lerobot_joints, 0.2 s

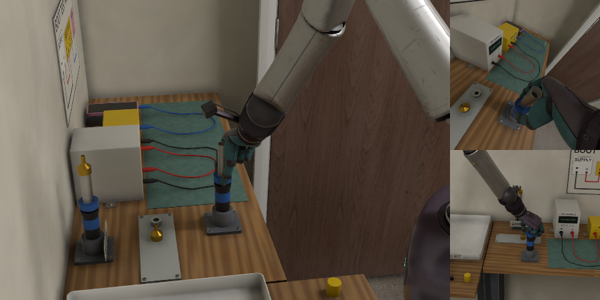R joints 7 43 -11 105 72 -6 -24, 581 -163 133, 19 20 -96, 54 -84 -7, 32, tips 16 21 124, 24 68 125, 6 69 126, -10 42 56, -22 42 51. Torso joints 763. Camera 114 806 779, 38 -79 -48, -90 -44 1
{"j1.pos": 6.9, "j2.pos": 43.5, "j3.pos": -11.4, "j4.pos": 105.4, "j5.pos": 72.4, "j6.pos": -5.8, "j7.pos": -23.7, "grip.pos": 34, "thumb_x.pos": 15.6, "thumb_y.pos": 21.5, "thumb_z.pos": 124.3, "index_x.pos": 23.6, "index_y.pos": 68.1, "index_z.pos": 125.5, "middle_x.pos": 6.3, "middle_y.pos": 69.3, "middle_z.pos": 125.7, "ring_x.pos": -10.4, "ring_y.pos": 42.1, "ring_z.pos": 56.1, "little_x.pos": -21.9, "little_y.pos": 41.7, "little_z.pos": 51.2, "t1.pos": 762.5}

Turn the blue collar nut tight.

{"j1.pos": 1.1, "j2.pos": 44.3, "j3.pos": -16.0, "j4.pos": 104.8, "j5.pos": 98.4, "j6.pos": -8.5, "j7.pos": -39.9, "grip.pos": 18, "thumb_x.pos": 16.9, "thumb_y.pos": 43.4, "thumb_z.pos": 118.7, "index_x.pos": 21.9, "index_y.pos": 56.6, "index_z.pos": 122.3, "middle_x.pos": 5.6, "middle_y.pos": 57.7, "middle_z.pos": 121.2, "ring_x.pos": -10.6, "ring_y.pos": 42.3, "ring_z.pos": 56.0, "little_x.pos": -21.4, "little_y.pos": 41.7, "little_z.pos": 51.0, "t1.pos": 763.3}
